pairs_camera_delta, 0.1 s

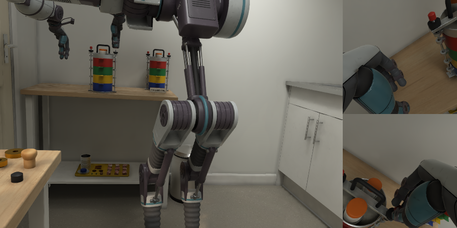R -339 -421 1696, -6 98 20, -15 -21 97, 3, tips 21 45 154, 33 69 154, 9 69 155. L -623 -335 1601, -7 98 20, 14 21 -97, 31, tips 22 -32 153, 34 -84 155, 9 -84 155. Base. Camera 1023, 7 -98 -20

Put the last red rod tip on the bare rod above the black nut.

R: position x=+2 y=+2 z=+1 rotation rx=-0.1 ry=-0.1 rz=+0.5 grip=-3 thumb thumb_x=+0 thumb_y=+12 thumb_z=-4 index index_x=-1 index_y=-5 index_z=-2 middle middle_x=+0 middle_y=-6 middle_z=-3 | L: position x=+0 y=+0 z=+0 grip=+1 thumb thumb_x=+0 thumb_y=+0 thumb_z=+0 index index_x=+0 index_y=+0 index_z=+0 middle middle_x=+0 middle_y=+0 middle_z=+0 | base forward=+0 left=+0 turn_left=+0.0
